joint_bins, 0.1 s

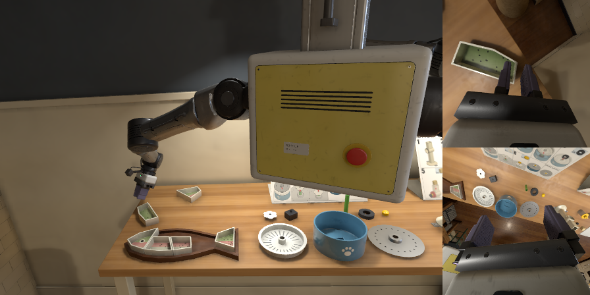R joints 99 10 -85 85 -80 94 24, 516 49 488, -1 7 -100, 79 -61 -5, 94. L joints -15 71 -16 57 66 -76 -42, 155 787 84, -50 17 -85, 33 94 -1, 22. Torso joints 555. Base. Camera -614 -77 690, 82 46 -35, 47 -88 -6

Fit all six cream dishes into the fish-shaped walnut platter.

128 128 128 128 128 128 128 255 130 127 127 126 126 128 128 59 128 128 128 128
